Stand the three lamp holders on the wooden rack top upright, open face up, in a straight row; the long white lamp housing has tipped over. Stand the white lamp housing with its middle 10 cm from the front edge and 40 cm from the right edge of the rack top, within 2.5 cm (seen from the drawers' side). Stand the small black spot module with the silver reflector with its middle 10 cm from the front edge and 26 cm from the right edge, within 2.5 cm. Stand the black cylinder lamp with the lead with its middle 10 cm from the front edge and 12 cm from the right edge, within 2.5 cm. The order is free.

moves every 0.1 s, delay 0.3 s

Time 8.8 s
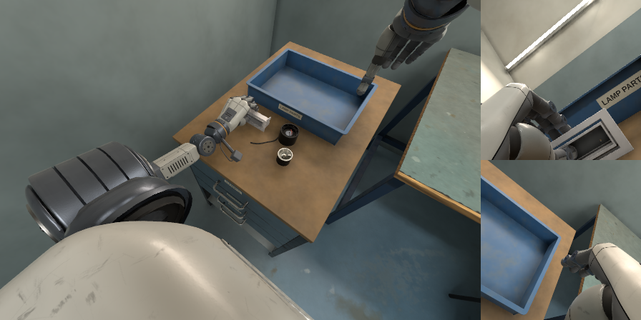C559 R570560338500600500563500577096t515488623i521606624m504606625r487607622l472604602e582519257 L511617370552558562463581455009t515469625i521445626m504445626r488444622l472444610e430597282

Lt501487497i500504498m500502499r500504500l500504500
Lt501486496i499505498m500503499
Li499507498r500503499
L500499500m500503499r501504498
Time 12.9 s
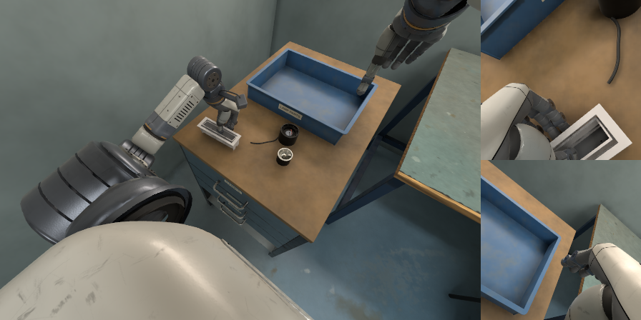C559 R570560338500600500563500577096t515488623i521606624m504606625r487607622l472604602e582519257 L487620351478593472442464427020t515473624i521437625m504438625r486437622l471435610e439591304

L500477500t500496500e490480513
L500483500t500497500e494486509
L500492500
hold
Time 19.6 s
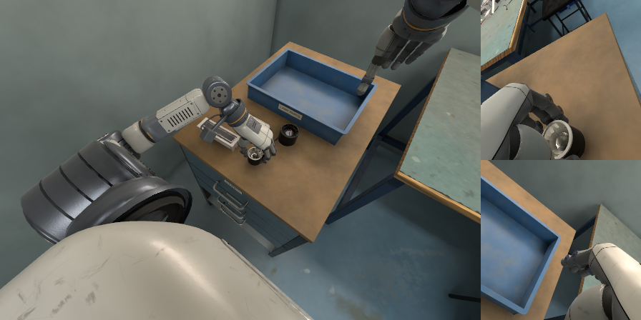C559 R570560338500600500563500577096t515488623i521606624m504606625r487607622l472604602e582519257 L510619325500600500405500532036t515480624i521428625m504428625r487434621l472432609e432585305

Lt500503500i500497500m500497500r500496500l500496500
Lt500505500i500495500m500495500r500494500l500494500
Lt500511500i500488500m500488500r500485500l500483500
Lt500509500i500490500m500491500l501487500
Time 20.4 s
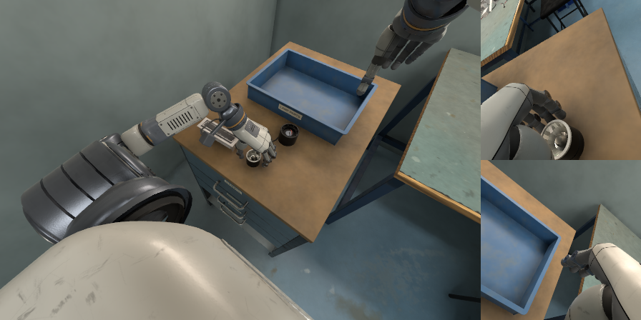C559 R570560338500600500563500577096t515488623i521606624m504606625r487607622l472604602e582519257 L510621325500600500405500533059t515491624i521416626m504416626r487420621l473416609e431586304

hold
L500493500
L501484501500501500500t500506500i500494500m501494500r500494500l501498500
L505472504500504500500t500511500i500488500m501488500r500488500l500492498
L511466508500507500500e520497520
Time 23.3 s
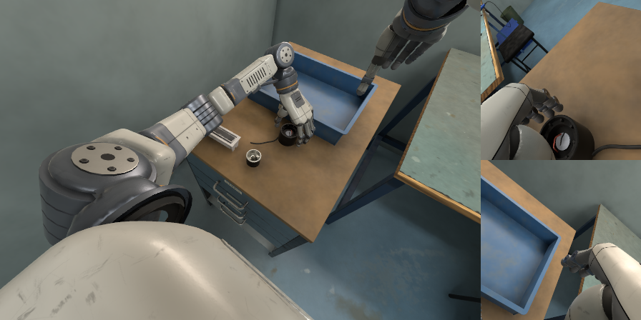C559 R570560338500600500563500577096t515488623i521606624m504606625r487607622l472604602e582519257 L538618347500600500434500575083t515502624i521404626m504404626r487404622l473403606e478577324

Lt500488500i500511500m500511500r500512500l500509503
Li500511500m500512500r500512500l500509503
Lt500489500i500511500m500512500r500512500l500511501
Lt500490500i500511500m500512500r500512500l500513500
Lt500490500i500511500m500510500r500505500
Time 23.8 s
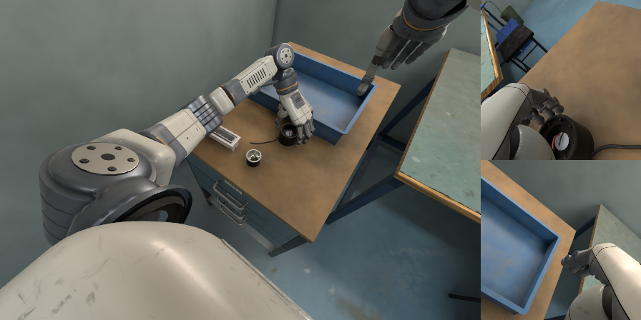C559 R570560338500600500563500577096t515488623i521606624m504606625r487607622l472604602e582519257 L538618347500600500434500575073t515497625i521409626m504409626r487409622l472407608e478577324

Lt500497500i500499500m500500499l500502500
Lt500489499i499501500m500500499
Lt500482498i499504499m500502499
Li499507499m500505499
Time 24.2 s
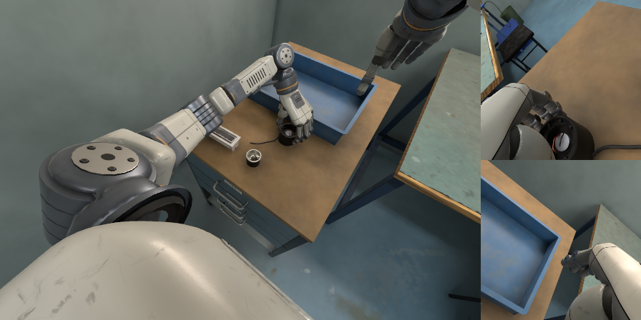C559 R570560338500600500563500577096t515488623i521606624m504606625r487607622l472604602e582519257 L538618347500600500434500575054t515490625i521421626m504420626r487424622l473422609e478577324

L500499500t501483498i500511499m500509499r500503500l500503500
L500493500r500504500
L500485500i500511499
L500482500
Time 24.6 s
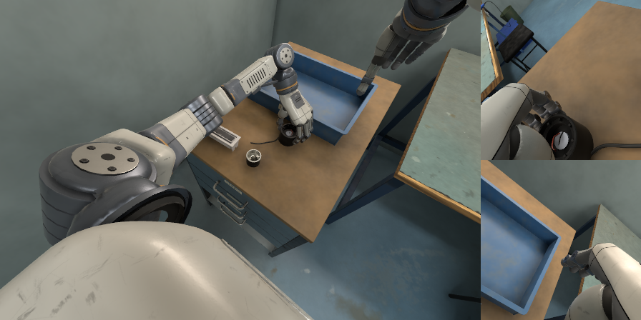C559 R570560338500600500563500577096t515488623i521606624m504606625r487607622l472604602e582519257 L538618347500600500434500575053t515486625i521418626m504417626r487422622l473421609e478577324

L500483500
L500489500
hold
hold
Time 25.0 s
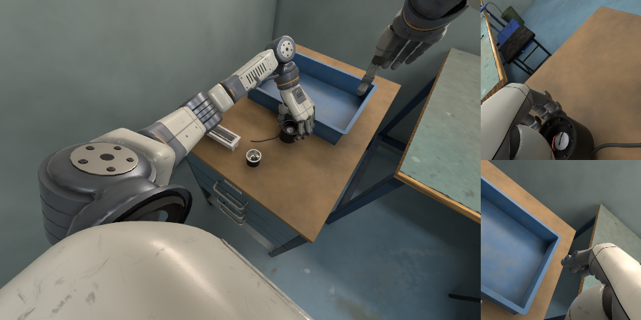C559 R570560338500600500563500577096t515488623i521606624m504606625r487607622l472604602e582519257 L538612347500600500434500575053t516487625i521419626m504418626r487425622l473424609e478576325

hold
L507500494
L515500486
L524501475
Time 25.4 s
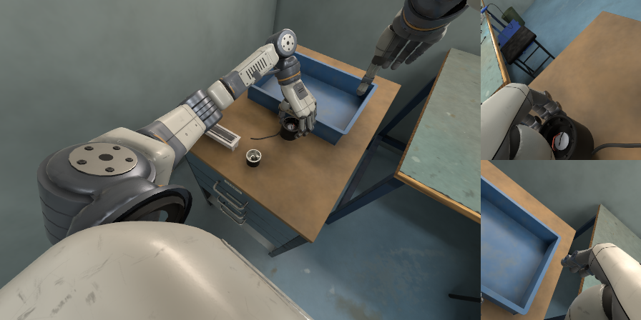C560 R570560338500600500563500577096t515488623i521606624m504606625r487607622l472604602e582519257 L538610347500600500434500575053t516487625i521419626m504418626r487425622l473424609e478575325

L529501466
L527500457
L519499451500500499500t500482497
L502500449
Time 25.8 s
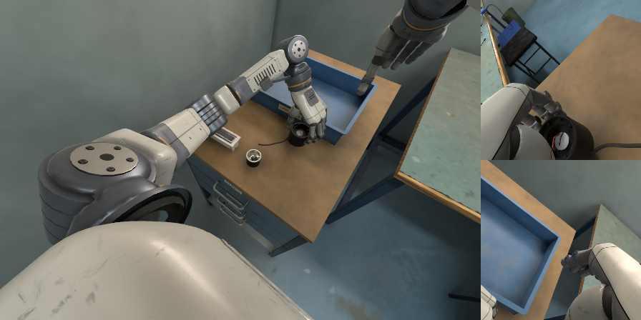C560 R570560338500600500563500577096t515488623i521606624m504606625r487607622l472604602e582519257 L546611340499600500434500575053t516487625i521419626m504418626r487426622l473424609e481577324

L486500451
L472501456
L465504462499500500500
L470511474
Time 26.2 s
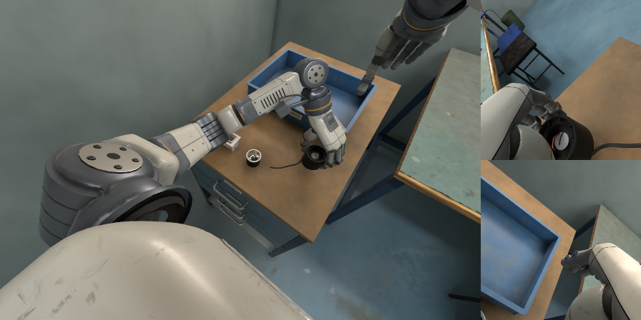C559 R570560338500600500563500577096t515488623i521606624m504606625r487607622l472604602e582519257 L551611319500600501434499575053t515487624i521419626m504418626r487426622l473424609e481584318

L480516484
L490515493
L497511498t500487498i500508499m500506498
L499506500t500496500i500503500m500502500
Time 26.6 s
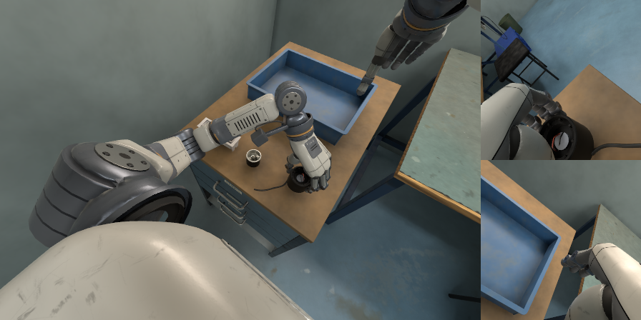C559 R570560338500600500563500577096t515488623i521606624m504606625r487607622l472604602e582519257 L538615304500600500434500575053t515487624i521419626m504418626r487426622l473424609e465593312

Lt500501500i500499500m500499500r500499500l500499500
Lt500503500i500496500m500496500r500496500l500496500
Lt500504500i500494500m500495500r500494500l500494500
Lt500512500i500488500m500488500r500484500l500486499
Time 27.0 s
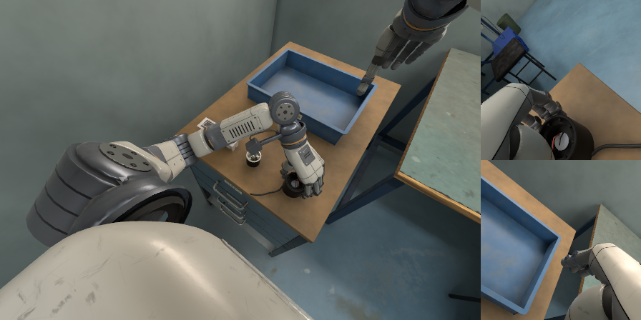C559 R570560338500600500563500577096t515488623i521606624m504606625r487607622l472604602e582519257 L537618303500600500434500575054t515488624i521419626m504418626r487426622l473424609e464593311

Lt500510500i500491500m500492500r500485500
Lt500506500i500495500
Lm500500499l500497499
Ll500497499
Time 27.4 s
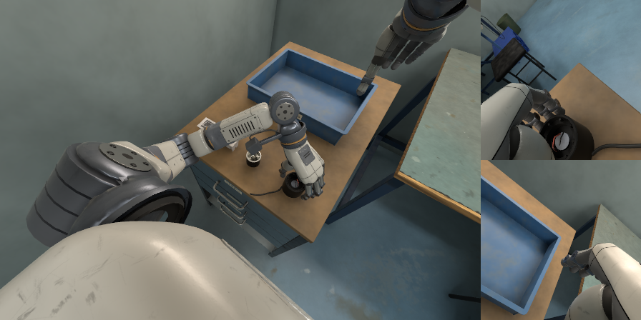C559 R570560338500600500563500577096t515488623i521606624m504606625r487607622l472604602e582519257 L537618303500600500434500575071t515496625i521410626m504409626r487415622l472412609e464593311

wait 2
L500493500
L500484500t500507500i499493500m500493500r501493500l500495498
L499472502t500513498i500487498m500486500r501486500l500490495
L496464504l500492496
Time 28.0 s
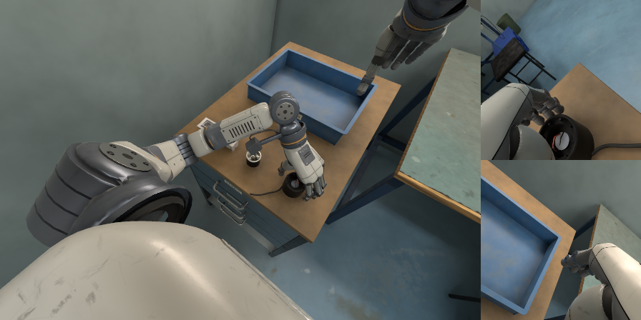C559 R570560338500600500563500577096t515488623i521606624m504606625r487607622l472604602e582519257 L537618303500600500434500575077t515499625i522407626m504407625r487407622l472405607e464593311

L491458508l500494497e501481519
L487458511i500498500e494474523
L484460513t500501500e489470523
L483465514e487472518
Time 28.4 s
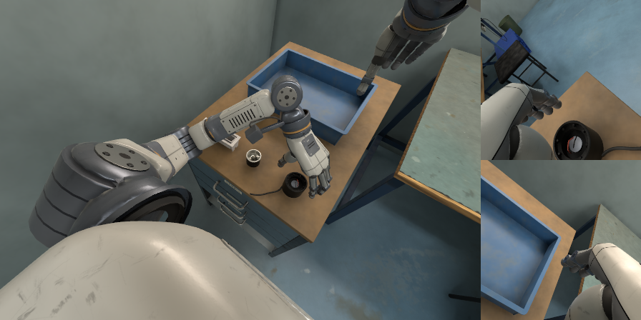C559 R570560338500600500563500577096t515488623i521606624m504606625r487607622l472604602e582519257 L536607304500600500434500575096t515510623i521396624m504396625r488395622l472398603e466590315

L486475511e489478513
L491484507e491482509
L496492503e495489505
hold
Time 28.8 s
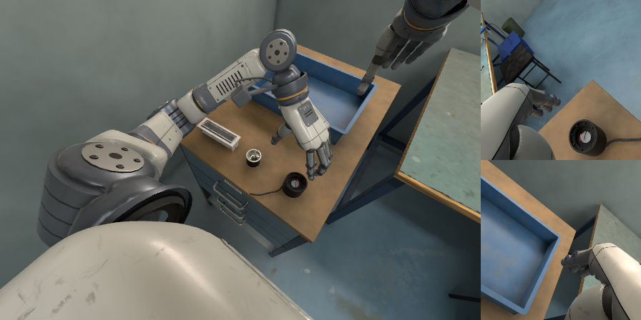C559 R570560338500600500563500577096t515488623i521606624m504606625r487607622l472604602e582519257 L529588310500600500434500575096t515512623i521394624m504394625r488394622l472396603e461576325

hold
hold
L500500500
hold
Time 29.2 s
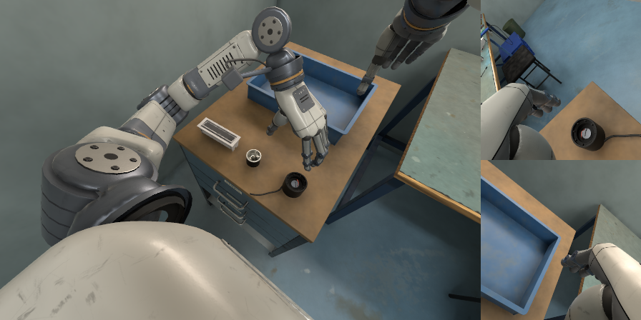C559 R570560338500600500563500577096t515488623i521606624m504606625r487607622l472604602e582519257 L527585311500600500434500575096t515512623i521394624m504394625r488394622l472396603e459573327

hold
hold
hold
hold
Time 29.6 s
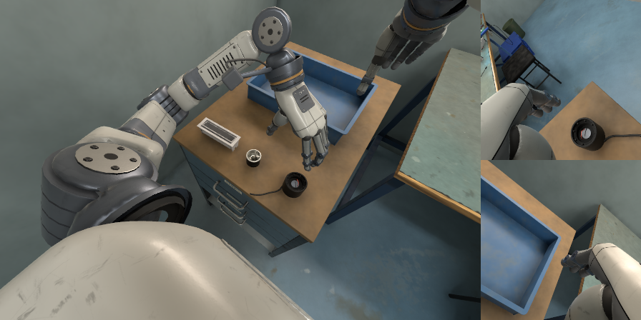C559 R570560338500600500563500577096t515488623i521606624m504606625r487607622l472604602e582519257 L527585311500600500434500575096t515512623i521394624m504394625r488394622l472396603e459573327

hold
hold
hold
hold
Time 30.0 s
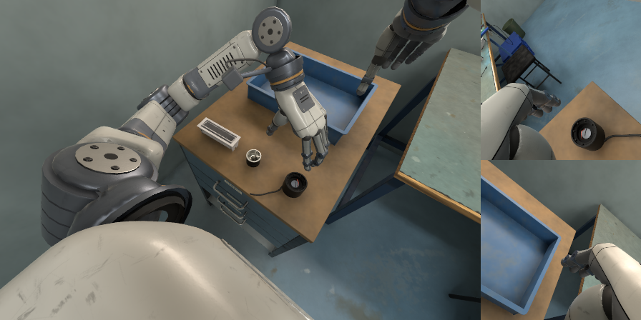C559 R570560338500600500563500577096t515488623i521606624m504606625r487607622l472604602e582519257 L527585311500600500434500575096t515512623i521394624m504394625r488394622l472396603e460573327

done
